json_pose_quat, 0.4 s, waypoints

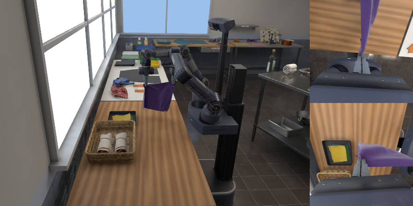R 529 -31 288, 0 0 -100, -100 -9 0, 2. L 322 -32 292, 1 -1 -100, 0 -100 1, 2. Base. Camera 616 1813 905, -8 -92 -39, -100 8 2
{"right": {"position": [0.529, -0.031, 0.288], "rotation": [0.001, 0.737, -0.676, -0.002], "gripper": 0.002}, "left": {"position": [0.322, -0.032, 0.292], "rotation": [0.005, 1.000, -0.001, 0.004], "gripper": 0.002}, "base": [0.000, 0.000, 0.000]}

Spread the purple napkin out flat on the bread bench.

{"right": {"position": [0.533, -0.023, 0.265], "rotation": [0.000, 0.734, -0.679, 0.003], "gripper": 0.004}, "left": {"position": [0.326, -0.022, 0.270], "rotation": [0.039, 0.999, -0.001, -0.004], "gripper": 0.000}}
